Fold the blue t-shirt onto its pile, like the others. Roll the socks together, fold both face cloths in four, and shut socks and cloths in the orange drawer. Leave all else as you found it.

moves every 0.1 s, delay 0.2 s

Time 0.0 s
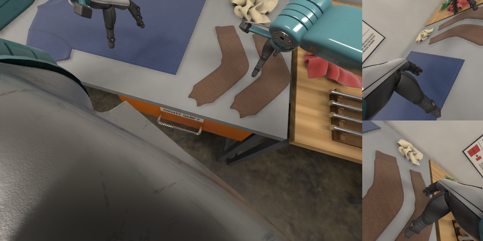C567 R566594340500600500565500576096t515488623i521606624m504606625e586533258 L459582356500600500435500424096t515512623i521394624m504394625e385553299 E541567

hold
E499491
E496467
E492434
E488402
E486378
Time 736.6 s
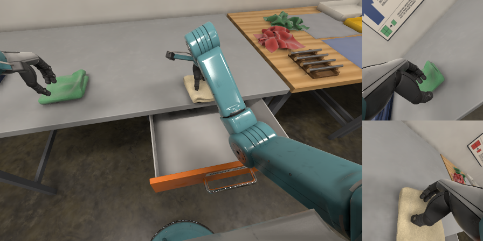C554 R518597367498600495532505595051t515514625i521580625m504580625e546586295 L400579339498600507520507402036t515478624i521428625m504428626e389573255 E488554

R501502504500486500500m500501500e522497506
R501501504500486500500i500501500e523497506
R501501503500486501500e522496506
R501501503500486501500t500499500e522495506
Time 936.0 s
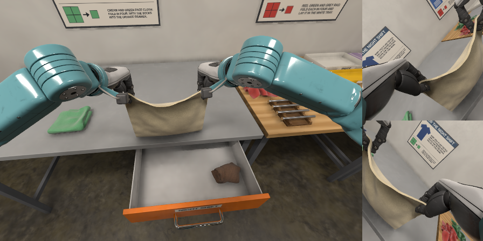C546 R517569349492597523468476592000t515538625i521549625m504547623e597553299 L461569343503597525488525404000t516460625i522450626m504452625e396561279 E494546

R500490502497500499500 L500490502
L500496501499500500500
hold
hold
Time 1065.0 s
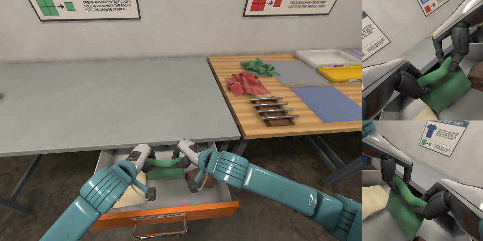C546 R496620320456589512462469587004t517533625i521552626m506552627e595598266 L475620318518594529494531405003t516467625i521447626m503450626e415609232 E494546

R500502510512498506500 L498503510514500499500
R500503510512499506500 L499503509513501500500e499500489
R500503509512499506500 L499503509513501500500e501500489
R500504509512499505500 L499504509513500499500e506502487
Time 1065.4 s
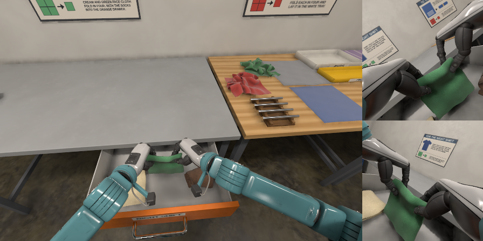C546 R496621325448581526465452580004t517533625i521552626m506552627e595600261 L474621323520586547494548413003t516467625i521447626m503450626e414609227 E494546

R500505509511499505500 L499505509512500499500t505456478e510504486
R500506507509500504500 L499505507510500499500e511505488
R500505504507500503500 L499504504507500499500
R500502502 L500502502504500500500
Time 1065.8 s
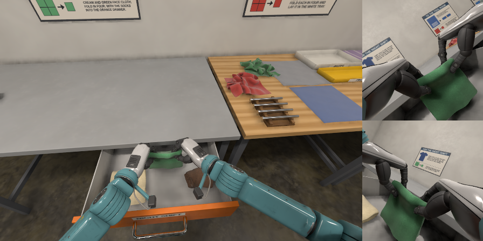C546 R495623330442572538468437571004t517534625i521552626m506552627e592605254 L474623327521577561494563423003t516466625i521447626m503450626e418611222 E494546

L500501501502500500500i497529485
hold
hold
Lt505456477m502517490
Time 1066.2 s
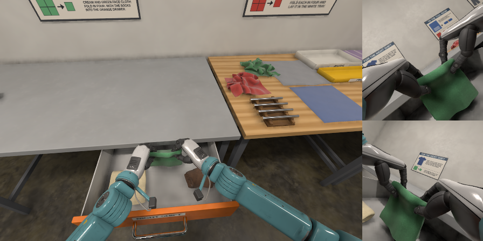C546 R495623330440569541469433568004t517534625i521552626m506552627e590606252 L474623328521573565494567426003t516466625i521446626m503450627e419611220 E494546

hold
R499500500
hold
hold
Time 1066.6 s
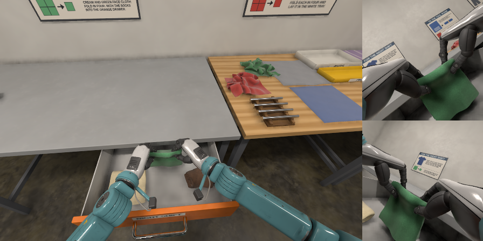C546 R495623330440569541469433568004t517534625i521552626m506552627e590606252 L474623328521573565494567426003t516466625i521447626m504449627e419611220 E494546

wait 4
R500501501501500501500 L500501501
R500503503 L500503503501500500500
R499505504502500501500 L499505505502500500500
R500506505 L499507505502500500500
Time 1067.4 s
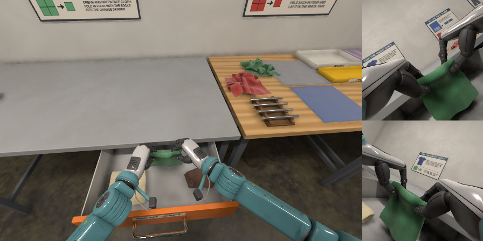C546 R495624331440569541469433567004t517534625i521552626m506552627e589606252 L474623329521573565494567426003t516466625i521447626m505449627e420611221 E494546

R500507503 L499507503
R500507502501501500500 L500507501
R500507501 L500508500
R500508500500500500500 L500508500499500500500
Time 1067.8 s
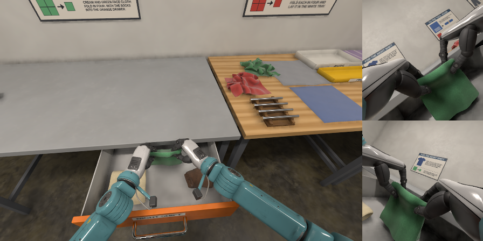C546 R495626332440568542470432566004t517534625i521552626m506552627e588607251 L474626330521572566494569428003t516466625i521447626m505449627e422612220 E494546

R500507499498500499500 L500506499498500500500
R500504498497500499500 L500504498497500500500
R501502495497500499500 L501503495496500500500
R501502492496500498500 L501502493496500501500
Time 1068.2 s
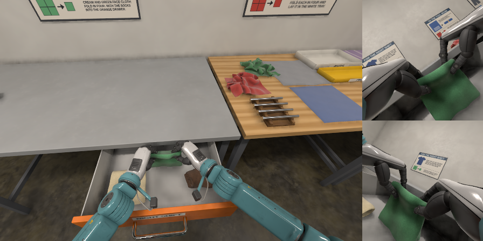C546 R495629332440569542470433567004t517534625i521552626m506552627e586608250 L474629330521573565494567426003t516466625i521447626m505449627e422612220 E494546

R500503491496500498500 L501502492496500501500
R500502492496500498500 L501503492496500500500
R500502492497500499500 L501503492496500500500
R501502493497500499500 L500502492496500500500
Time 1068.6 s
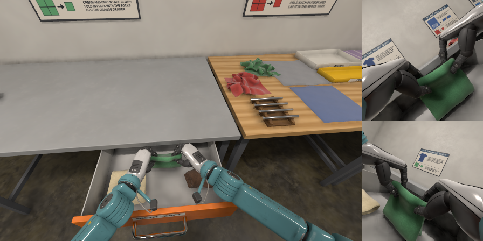C546 R495630329442572538468437571004t517534625i521552626m506552627e589607251 L474630327520577561494563423003t516466625i521447626m505450627e420611219 E494546

R501503493497500499500 L500503493496500500500
R501503494497500498500 L501503493497500500500
R500502495497500499500 L501502495497500501500
R500501497e504496505 L500501496
